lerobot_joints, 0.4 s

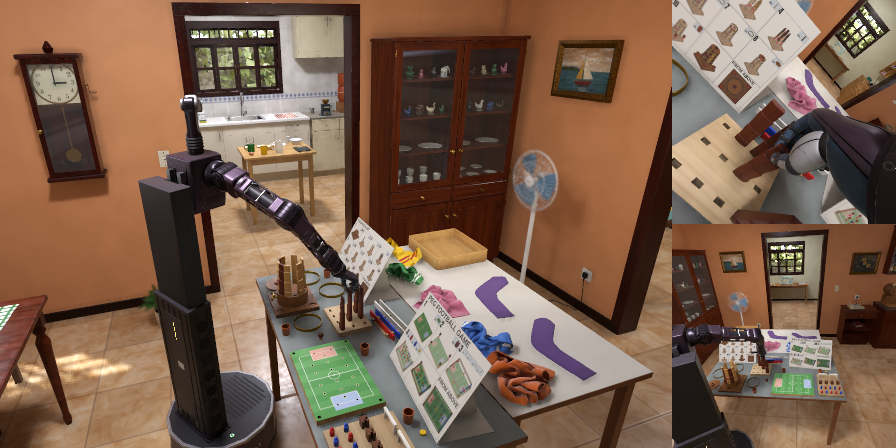R joints 15 74 -69 69 -4 -7 106, 347 -537 163, 0 0 -100, 92 -39 0, 4, tips 15 34 104, 18 51 104, 3 50 103, -9 34 56, -18 33 50. Torso joints 926. Base. Camera -905 -1555 1127, 70 61 -38, 65 -76 -2
{"j1.pos": 15.0, "j2.pos": 74.2, "j3.pos": -68.6, "j4.pos": 68.9, "j5.pos": -3.6, "j6.pos": -7.4, "j7.pos": 106.2, "grip.pos": 5, "thumb_x.pos": 14.6, "thumb_y.pos": 33.9, "thumb_z.pos": 104.1, "index_x.pos": 18.3, "index_y.pos": 51.1, "index_z.pos": 104.3, "middle_x.pos": 3.0, "middle_y.pos": 49.8, "middle_z.pos": 102.6, "ring_x.pos": -8.6, "ring_y.pos": 33.6, "ring_z.pos": 55.8, "little_x.pos": -18.1, "little_y.pos": 33.2, "little_z.pos": 50.3, "t1.pos": 926.4, "forward.pos": 0.0, "left.pos": 0.0, "turn_left.pos": 0.0}

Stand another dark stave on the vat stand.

{"j1.pos": 15.6, "j2.pos": 75.1, "j3.pos": -69.3, "j4.pos": 70.3, "j5.pos": -2.9, "j6.pos": -7.9, "j7.pos": 106.0, "grip.pos": 0, "thumb_x.pos": 14.6, "thumb_y.pos": 49.2, "thumb_z.pos": 98.0, "index_x.pos": 17.8, "index_y.pos": 44.3, "index_z.pos": 102.1, "middle_x.pos": 3.2, "middle_y.pos": 44.6, "middle_z.pos": 100.5, "ring_x.pos": -8.6, "ring_y.pos": 33.6, "ring_z.pos": 55.8, "little_x.pos": -17.8, "little_y.pos": 32.8, "little_z.pos": 50.9, "t1.pos": 926.4, "forward.pos": 0.1, "left.pos": -0.1, "turn_left.pos": 0.0}
